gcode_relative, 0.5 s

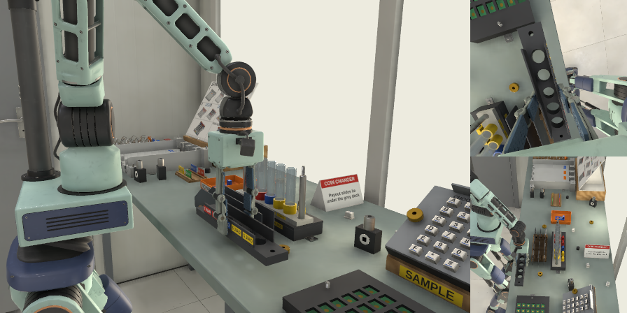R 279 -245 96, 0 0 -100, -100 -8 0, 47. Base. Camera -27 -887 383, 42 88 -21, 90 -43 0

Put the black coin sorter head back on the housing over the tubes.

G91 G1 X38.6 Y36.7 Z58.5 A0.0 B0.0 C0.0 S37.6
